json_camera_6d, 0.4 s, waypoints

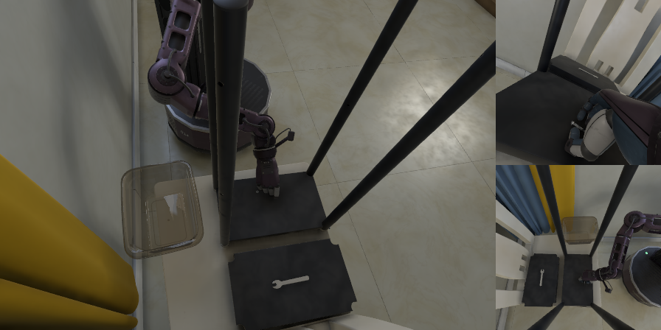R 82 76 834, 19 61 77, 1 78 -62, 8, tips 15 24 90, 15 53 91, 5 37 60, -8 35 51, -18 33 47. Camera 1234, 8 -50 -86
{"arm": {"position": [0.082, 0.076, 0.834], "rotation": [0.982, -0.123, -0.141, 0.009, 0.782, -0.623], "gripper": 0.008, "thumb": [0.015, 0.024, 0.090], "index": [0.015, 0.053, 0.091], "middle": [0.005, 0.037, 0.060], "ring": [-0.008, 0.035, 0.051], "little": [-0.018, 0.033, 0.047]}}

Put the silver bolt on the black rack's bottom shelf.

{"arm": {"position": [0.084, 0.066, 0.817], "rotation": [0.982, -0.123, -0.140, 0.009, 0.782, -0.623], "gripper": 0.010, "thumb": [0.015, 0.023, 0.091], "index": [0.015, 0.053, 0.091], "middle": [0.005, 0.037, 0.061], "ring": [-0.008, 0.035, 0.054], "little": [-0.018, 0.033, 0.049]}}
